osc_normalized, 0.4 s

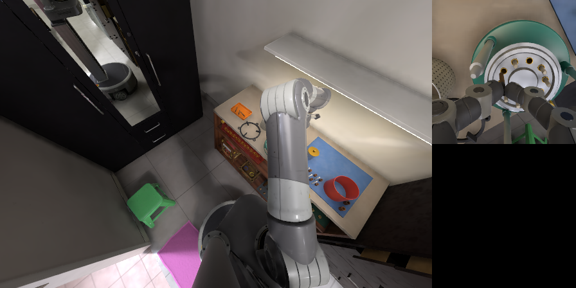R 655 166 157, 0 0 -100, -76 -65 0, 0, tips 0 -13 175, 30 105 172, 0 11 177, -30 93 177. Base. Camera -10 198 907, 37 30 -88, 64 -77 0

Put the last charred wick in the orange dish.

[0.045, 0.153, 0.083, -0.023, -0.037, 0.069, 1.00, 0.000, 0.000, 0.000, 0.000, 0.008, -0.003, 0.000, 0.000, 0.000, 0.000, 0.000, 0.000, 0.000, 0.000, 0.000]
